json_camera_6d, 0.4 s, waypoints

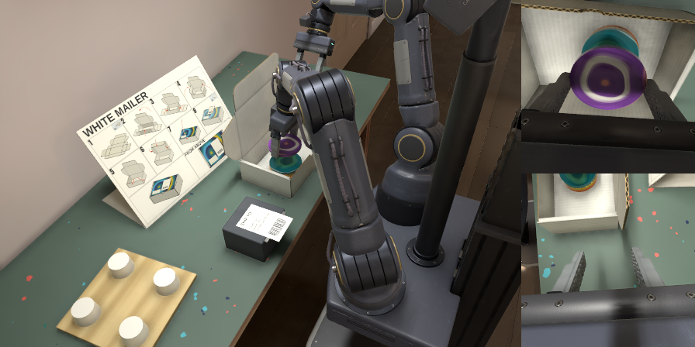R 137 -298 1342, -25 95 21, -84 -32 44, 57. L 66 -86 1217, -5 67 74, -54 61 -58, 92. Base. Camera 872, -9 -73 -68
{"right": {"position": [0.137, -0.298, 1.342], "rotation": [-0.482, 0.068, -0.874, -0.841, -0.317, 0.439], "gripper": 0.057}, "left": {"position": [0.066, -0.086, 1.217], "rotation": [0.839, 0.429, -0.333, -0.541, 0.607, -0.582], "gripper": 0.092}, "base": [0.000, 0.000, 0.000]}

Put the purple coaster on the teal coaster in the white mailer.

{"right": {"position": [0.137, -0.298, 1.342], "rotation": [-0.483, 0.070, -0.873, -0.841, -0.314, 0.440], "gripper": 0.057}, "left": {"position": [0.068, -0.052, 1.248], "rotation": [0.835, 0.434, -0.338, -0.548, 0.601, -0.582], "gripper": 0.082}, "base": [0.000, 0.000, 0.000]}
